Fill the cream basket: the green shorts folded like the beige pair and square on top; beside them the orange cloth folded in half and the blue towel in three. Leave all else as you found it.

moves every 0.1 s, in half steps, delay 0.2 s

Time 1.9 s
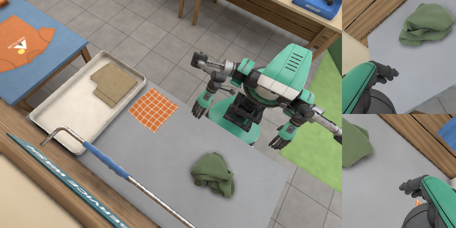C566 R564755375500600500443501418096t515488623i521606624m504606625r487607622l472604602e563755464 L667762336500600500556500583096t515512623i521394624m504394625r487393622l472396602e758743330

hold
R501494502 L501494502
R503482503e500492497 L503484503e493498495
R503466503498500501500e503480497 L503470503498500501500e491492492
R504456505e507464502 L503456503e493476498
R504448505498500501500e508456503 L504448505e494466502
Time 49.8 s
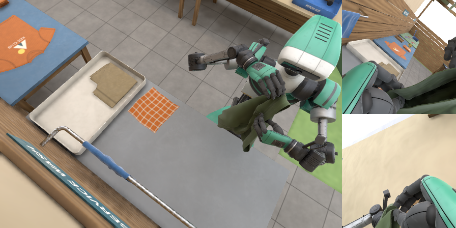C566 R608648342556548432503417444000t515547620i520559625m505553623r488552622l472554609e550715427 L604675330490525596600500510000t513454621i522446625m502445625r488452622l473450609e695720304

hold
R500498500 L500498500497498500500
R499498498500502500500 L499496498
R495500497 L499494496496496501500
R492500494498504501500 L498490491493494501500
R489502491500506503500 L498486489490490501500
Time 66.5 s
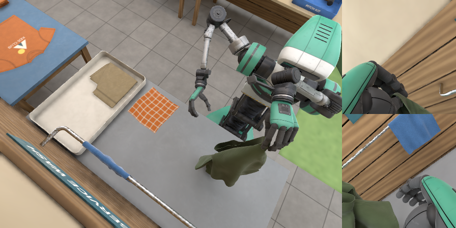C566 R557733361542526413410500456062t515508624i521585625m504585625r487585622l472588609e577693489 L583643292487574434524567570000t513452621i522446625m502445625r488452622l473450609e670667342

hold
hold
hold
hold
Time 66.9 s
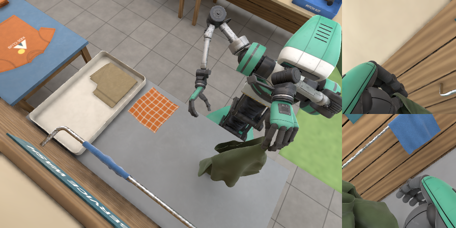C566 R557733361542526413410500456062t515508624i521585625m504585625r487585622l472588609e577693489 L583643292487574434524567570000t513452621i522446625m502445625r488452622l473450609e670667342

hold
hold
hold
hold
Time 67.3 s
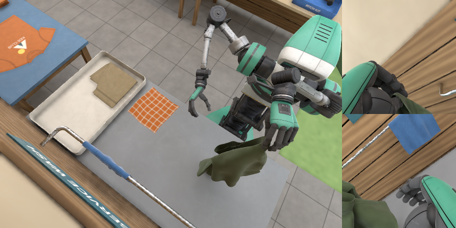C566 R557733361542526413410500456062t515508624i521585625m504585625r487585622l472588609e577693489 L583643292487574434524567570000t513452621i522446625m502445625r488452622l473450609e670667342

hold
hold
hold
hold
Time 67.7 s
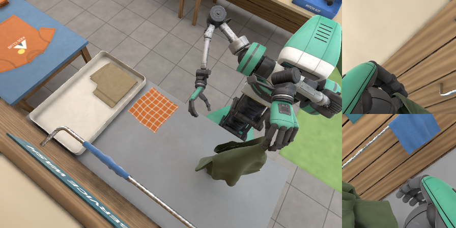C566 R557733361542526413410500456062t515508624i521585625m504585625r487585622l472588609e577693489 L583643292487574434524567570000t513452621i522446625m502445625r488452622l473450609e670667342

hold
hold
hold
hold
